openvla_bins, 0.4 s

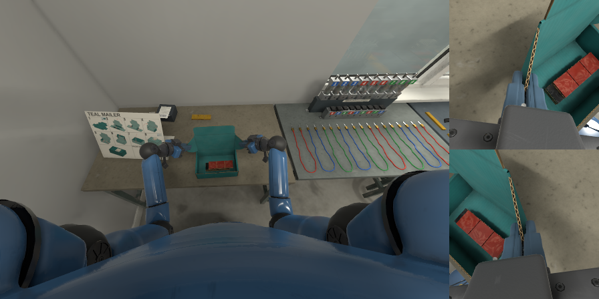R 97 -32 823, -57 -4 82, 64 -65 41, 6. L -198 -15 812, 50 -10 86, 74 56 -37, 6. Base. Camera 858, 0 -53 -85

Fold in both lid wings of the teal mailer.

119 135 124 129 159 178 1 139 134 124 131 95 77 0 128 128 128
